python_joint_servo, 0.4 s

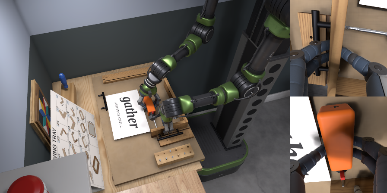R joints -31 6 85 -18 -55 -139, 510 26 906, -1 14 -99, -100 2 2, 35, tips 0 -25 145, 12 27 146, -12 27 146. L joints 2 2 92 35 -94 91, 475 187 910, 0 9 -100, 2 -100 -9, 9, tips 0 9 144, 12 -17 145, -12 -17 146. Torso joints 784. Base. Camera 734 798 1951, -16 -62 -77, -96 28 -3
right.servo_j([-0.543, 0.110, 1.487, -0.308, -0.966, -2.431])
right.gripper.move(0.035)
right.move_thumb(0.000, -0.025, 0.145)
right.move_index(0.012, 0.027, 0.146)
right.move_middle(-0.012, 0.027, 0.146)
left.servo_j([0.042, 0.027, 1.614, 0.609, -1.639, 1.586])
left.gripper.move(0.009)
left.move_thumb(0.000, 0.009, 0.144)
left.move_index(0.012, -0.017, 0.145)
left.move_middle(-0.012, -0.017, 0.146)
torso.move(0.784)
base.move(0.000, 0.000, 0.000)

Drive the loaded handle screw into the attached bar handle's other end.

right.servo_j([-0.491, 0.077, 1.543, -0.256, -0.974, -2.499])
right.gripper.move(0.020)
right.move_thumb(0.000, 0.011, 0.127)
right.move_index(0.012, -0.005, 0.133)
right.move_middle(-0.012, -0.005, 0.133)
left.servo_j([0.036, 0.027, 1.605, 0.613, -1.633, 1.584])
left.gripper.move(0.000)
left.move_thumb(0.000, -0.017, 0.129)
left.move_index(0.012, 0.015, 0.127)
left.move_middle(-0.012, 0.014, 0.128)
